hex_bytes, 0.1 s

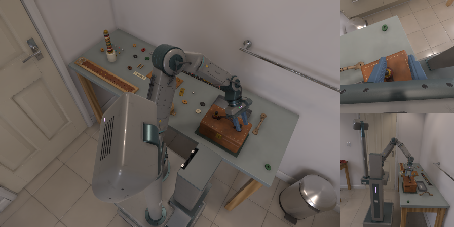R 378 906 560, 39 78 -49, -78 -1 -62, 43. Base. Camera 1118, 3 82 57, 100 -3 0

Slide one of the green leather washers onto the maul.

8717989067C380285A9AD800800800
